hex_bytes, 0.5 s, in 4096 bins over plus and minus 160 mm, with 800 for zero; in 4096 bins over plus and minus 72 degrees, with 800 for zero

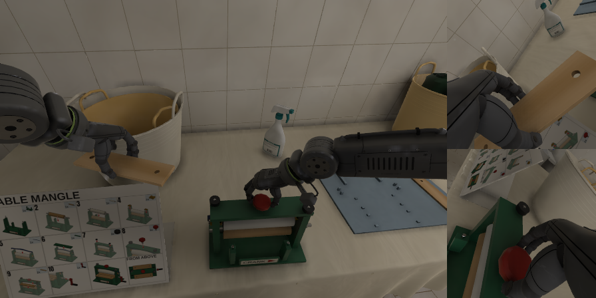R 104 445 324, 2 100 -1, -93 2 36, 44, tips 12 11 104, 20 68 105, 5 68 105, -8 34 51, -17 33 46. L -209 281 297, 1 100 -1, -29 0 -96, 47, tips 13 -10 104, 20 -70 105, 5 -70 105, -8 -36 47, -18 -35 43. Base. Camera 664, 0 63 78, 100 0 0

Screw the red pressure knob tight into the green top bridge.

7F68088068047FFDCAA368008008008008008008008008008017FF7F47FC80E7ED8028008008008008009A2800800800800800800800800800800800800800800800800800800
